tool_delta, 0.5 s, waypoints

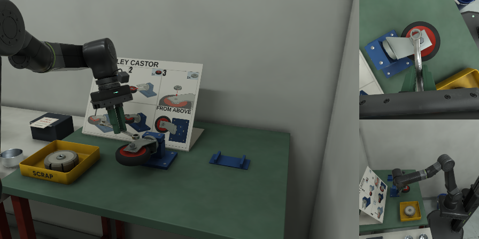R -176 393 887, 21 95 -23, -67 -3 -74, 12. Base. Camera 518, 0 38 92, 100 0 0

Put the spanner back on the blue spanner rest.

R628369527507499478488 B500500500
